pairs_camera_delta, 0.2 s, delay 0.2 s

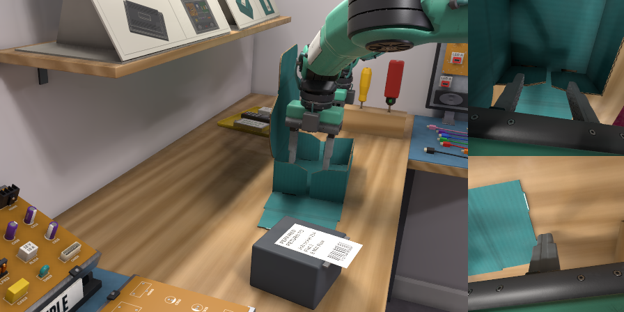R 290 -82 1437, -4 93 36, 31 -33 89, 0. L 160 9 1061, -6 93 37, 93 18 -31, 62. Base. Camera 468, 5 -93 -36

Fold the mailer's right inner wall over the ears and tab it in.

R: position x=-1 y=+28 z=+16 rotation rx=+0.4 ry=-0.8 rz=-0.2 | L: position x=-3 y=+16 z=+3 rotation rx=-0.4 ry=+0.3 rz=-1.0 grip=+2
